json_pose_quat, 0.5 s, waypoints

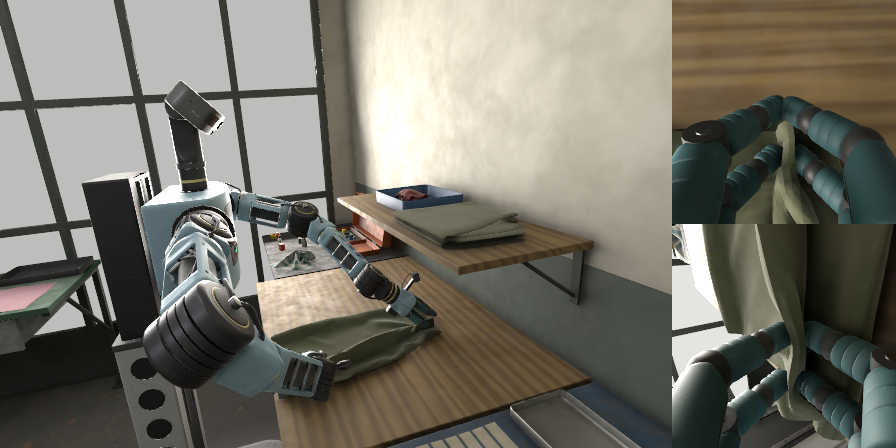R 242 -169 42, 0 85 -53, 0 -53 -85, 1, tips 18 0 130, 19 16 130, -19 15 129, -19 -2 131. L 630 -66 41, 76 -7 -64, -9 -100 0, 0, tips 19 4 131, 19 -5 133, -19 -6 132, -19 10 131. Base. Camera 161 -908 589, 24 94 -25, 96 -27 -8
{"right": {"position": [0.242, -0.169, 0.042], "rotation": [0.486, -0.874, 0.000, 0.000], "gripper": 0.001, "thumb": [0.018, 0.000, 0.130], "index": [0.019, 0.016, 0.130], "middle": [-0.019, 0.015, 0.129], "ring": [-0.019, -0.002, 0.131]}, "left": {"position": [0.630, -0.066, 0.041], "rotation": [0.021, 0.906, -0.042, 0.421], "gripper": 0.000, "thumb": [0.019, 0.004, 0.131], "index": [0.019, -0.005, 0.133], "middle": [-0.019, -0.006, 0.132], "ring": [-0.019, 0.010, 0.131]}, "base": [0.000, 0.000, 0.000]}

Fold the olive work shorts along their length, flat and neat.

{"right": {"position": [0.242, -0.158, 0.040], "gripper": 0.000, "thumb": [0.018, 0.020, 0.117], "index": [0.019, -0.013, 0.113], "middle": [-0.019, -0.015, 0.113], "ring": [-0.019, 0.028, 0.109]}, "left": {"position": [0.630, -0.059, 0.039], "rotation": [0.019, 0.905, -0.040, 0.424], "thumb": [0.019, -0.019, 0.117], "index": [0.019, 0.031, 0.107], "middle": [-0.019, 0.028, 0.107], "ring": [-0.019, -0.023, 0.110]}}
